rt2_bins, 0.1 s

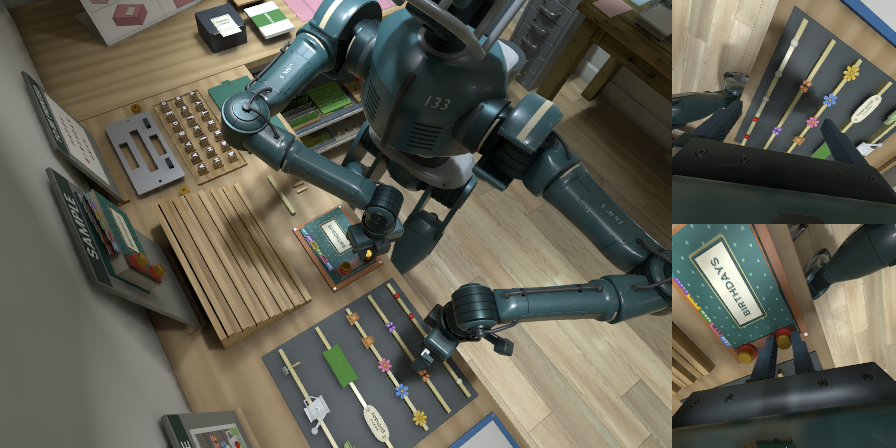R 281 93 55, 0 1 -100, -88 48 0, 21. L 369 322 112, 0 0 -100, 100 -1 0, 110. Base. Camera 702 252 936, -42 -26 -87, -65 76 9

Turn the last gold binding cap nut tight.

0 128 128 128 128 128 93 215 128 128 128 128 128 128 0 128 128 128
